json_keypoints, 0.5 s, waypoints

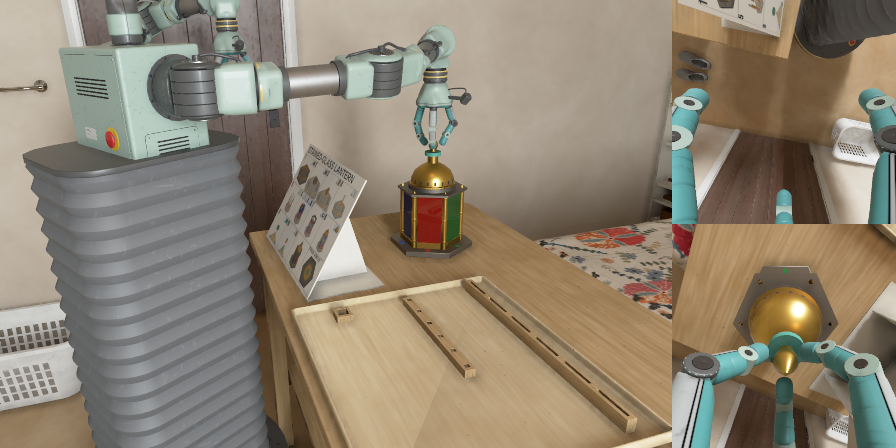R 650 -330 1068, 0 0 -100, -87 50 0, 34, tips 0 -25 146, 22 13 147, -22 13 147. L 410 190 1204, 0 0 -100, -98 -22 0, 142, tips 0 82 147, 71 -41 147, -71 -41 147. Base. Camera -514 -1110 1371, 67 66 -35, 69 -72 -4
{"right": {"points": [649.3, -330.2, 1187.9, 673.3, -343.3, 1068.0, 626.2, -316.1, 1067.9], "thumb": [0.0, -24.9, 146.2], "index": [21.9, 12.5, 146.6], "middle": [-21.9, 13.0, 146.7]}, "left": {"points": [410.3, 189.6, 1324.0, 330.8, 171.9, 1204.3, 489.0, 207.2, 1203.8], "thumb": [0.0, 82.0, 146.6], "index": [71.1, -41.0, 146.5], "middle": [-71.1, -41.0, 146.5]}, "base": [0.0, 0.0, 0.000]}

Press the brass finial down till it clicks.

{"right": {"points": [648.1, -331.7, 1214.9, 672.2, -344.9, 1095.0, 624.8, -317.5, 1094.9], "thumb": [0.0, -25.0, 146.2], "index": [22.2, 12.4, 146.2], "middle": [-21.4, 12.7, 146.0]}, "left": {"points": [410.1, 189.6, 1324.2, 330.6, 171.8, 1204.4, 488.8, 207.0, 1204.0]}}
